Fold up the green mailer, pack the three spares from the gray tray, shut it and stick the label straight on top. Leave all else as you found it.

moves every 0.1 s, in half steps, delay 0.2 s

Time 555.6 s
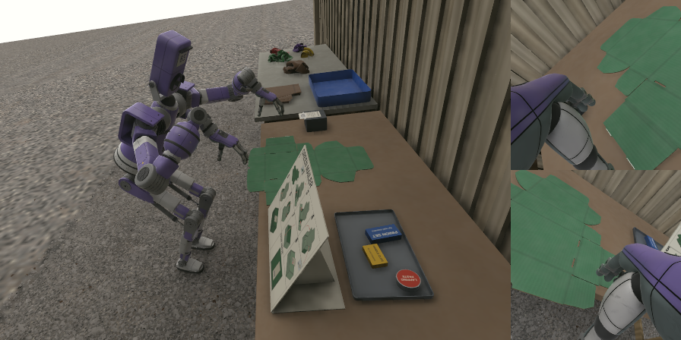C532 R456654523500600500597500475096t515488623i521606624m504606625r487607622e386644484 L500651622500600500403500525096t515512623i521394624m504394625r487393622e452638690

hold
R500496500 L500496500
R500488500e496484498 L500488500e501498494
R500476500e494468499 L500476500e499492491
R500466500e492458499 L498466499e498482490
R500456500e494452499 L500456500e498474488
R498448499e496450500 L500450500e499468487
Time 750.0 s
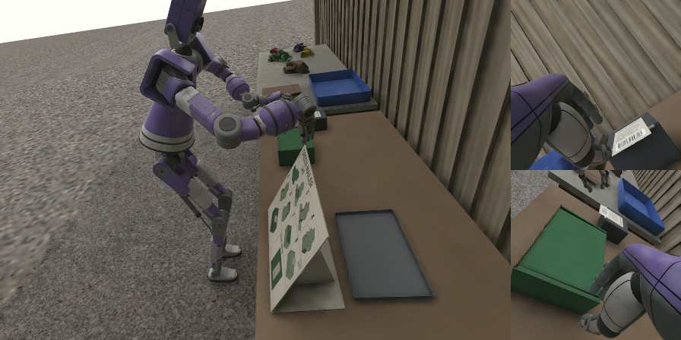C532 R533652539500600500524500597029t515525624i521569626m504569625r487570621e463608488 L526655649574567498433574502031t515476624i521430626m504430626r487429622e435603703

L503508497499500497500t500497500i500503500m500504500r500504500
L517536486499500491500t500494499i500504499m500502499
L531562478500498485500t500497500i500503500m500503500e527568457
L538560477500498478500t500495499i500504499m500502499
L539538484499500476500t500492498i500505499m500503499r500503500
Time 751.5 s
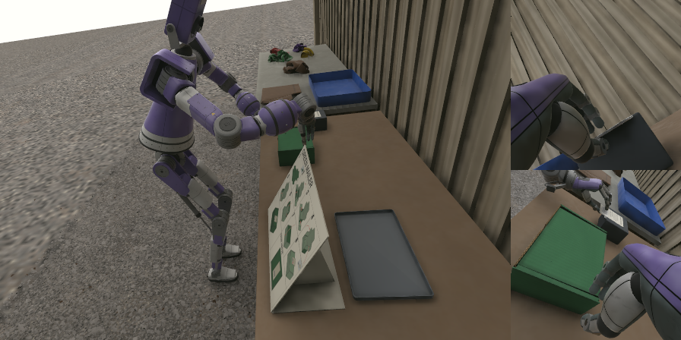C532 R533651539500600500524500597029t515525624i521569626m504569625r487570621e463608488 L542668644587550498450587501016t515468624i521437625m504437625r488436622e444621688

Lt500495500i500505500m500505500r500505500
Li500505500m500505500r500505500
Lt500496500i500505500m500505500r500506500
Lt500496500i500505500m500505500r500505500
Lt500499500i500501500m500501500r500505500
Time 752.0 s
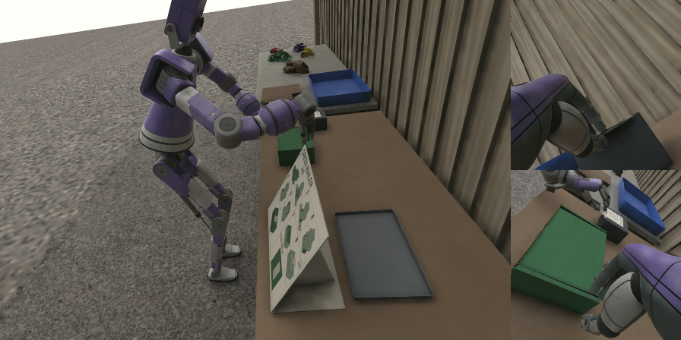C532 R533651539500600500524500597029t515525624i521569626m504569625r487570621e463608488 L542668644587550498450587501004t515463624i521444626m504444625r487445622e444621688

Lt500493497i500504498m500502498
Lt501486494i499507496m500503497r500503499
Lt502483493i499509496m500505497r501504498
Lt502486495r501505498
hold
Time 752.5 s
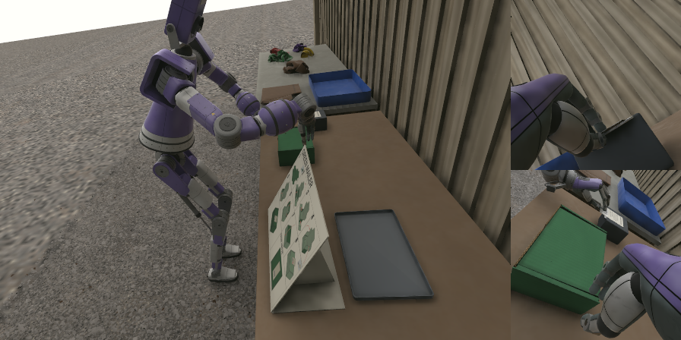C532 R533651539500600500524500597029t515525624i521569626m504569625r487570621e463608488 L542667644587550498450587501000t515460623i521446625m504446625r487448622e444621688

hold
R500500500 L502482501500500496500t501487495
L503460499499500491500
L506440492499500487500
L504432480498500484500i500508497
L503426462499500482500e512494498
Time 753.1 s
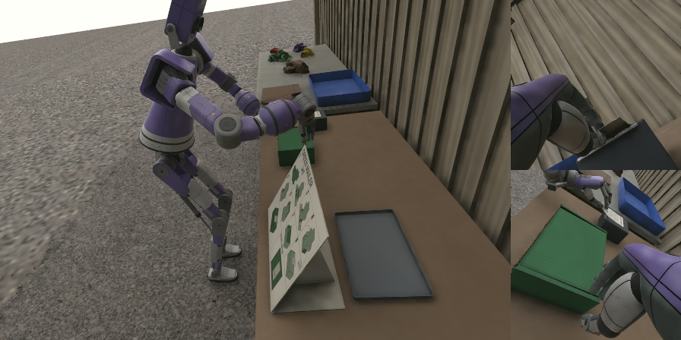C532 R533652539500600500523500597029t515525624i521569626m504569625r487570621e463608488 L542663644588547498453588501000t515458623i521447625m504447624r488451621e444621688

L495432446499500482500e515502491
L478456425501500487500e509516480
L460482409503502493500e503532468
L452496403e500538463
L448500402503502497500e501542457
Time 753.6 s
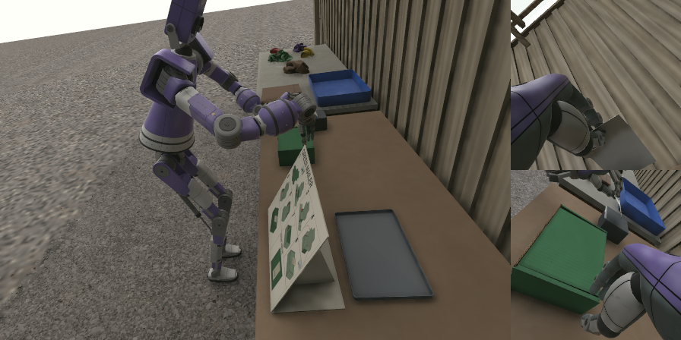C532 R533652539500600500524500597029t515525624i521569626m504569625r487570621e463608488 L541647633594534498466594501000t515458623i522447625m504447624r488453621e446621687

L449498404e501540452
L448498402503500499500e499542447
L450500403503502499500e498542443
L449500404503502497500e498542438
L449498404503502497500e496540433
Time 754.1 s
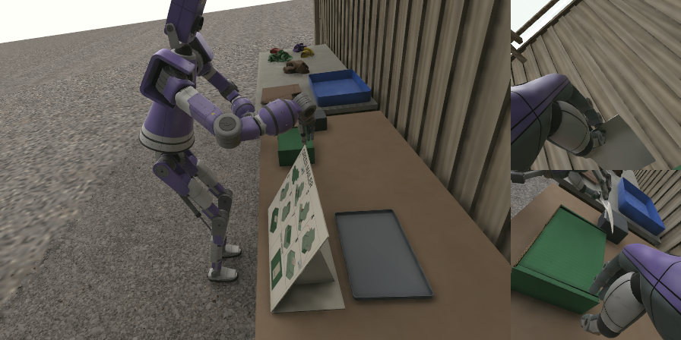C532 R533651539500600500524500597029t515525624i521569626m504569625r487570621e463608488 L529646610595533498468595504000t515458623i522447625m504447624r488453621e446631676

L452500403e496538429
L467510414e498530429
R501502503 L483524432503500499500
R506506516 L494532443t501489496i498509496
R510512528 L498538454501502503500
